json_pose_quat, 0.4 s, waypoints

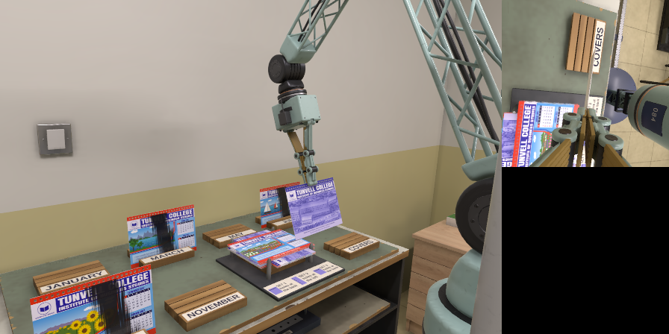R 562 -72 255, -32 -2 -95, -95 0 32, 0. Camera -147 731 498, 76 -62 -20, -63 -78 2
{"arm": {"position": [0.562, -0.072, 0.255], "rotation": [0.123, 0.698, -0.697, -0.107], "gripper": 0.000}}

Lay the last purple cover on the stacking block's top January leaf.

{"arm": {"position": [0.592, 0.024, 0.240], "rotation": [0.160, 0.690, -0.687, -0.162]}}
